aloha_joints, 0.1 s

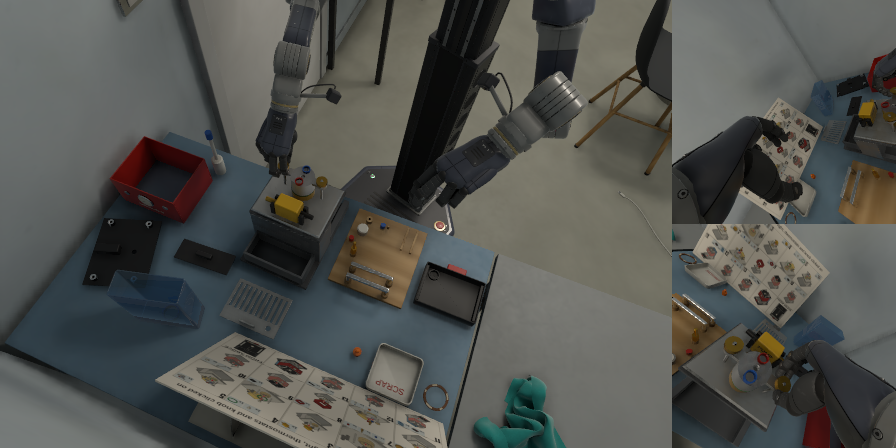R joints 43 28 -78 90 19 -59 14, 500 -76 224, 0 0 -100, 91 40 0, 18, tips 14 31 124, 24 61 125, 6 66 125, -10 40 61, -21 39 54. L joints 74 24 -52 119 47 -83 -20, 457 270 414, 25 -9 -97, -91 33 -26, 64, tips 15 -7 125, 24 -86 126, 7 -86 126, -10 -41 66, -21 -39 59. Torso joints 810. Base. Camera 898 403 1068, -38 -30 -88, -67 74 4
[1.291, 0.416, -0.902, 2.082, 0.813, -1.455, -0.355, 0.67, 0.015, -0.007, 0.125, 0.024, -0.086, 0.126, 0.007, -0.086, 0.126, -0.010, -0.041, 0.066, -0.021, -0.039, 0.059, 0.758, 0.486, -1.361, 1.574, 0.329, -1.037, 0.246, 0.18, 0.014, 0.031, 0.124, 0.024, 0.061, 0.125, 0.006, 0.066, 0.125, -0.010, 0.040, 0.061, -0.021, 0.039, 0.054, 0.810, 0.000, 0.000, 0.000]

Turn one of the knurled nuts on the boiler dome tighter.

[1.289, 0.416, -0.903, 2.081, 0.810, -1.453, -0.354, 0.67, 0.015, -0.007, 0.125, 0.024, -0.086, 0.126, 0.007, -0.087, 0.126, -0.010, -0.040, 0.065, -0.021, -0.039, 0.059, 0.553, 0.410, -1.227, 1.570, -0.054, -1.224, 0.773, 0.03, 0.017, 0.043, 0.121, 0.023, 0.058, 0.124, 0.006, 0.060, 0.123, -0.010, 0.040, 0.058, -0.021, 0.040, 0.053, 0.810, 0.000, 0.000, 0.000]
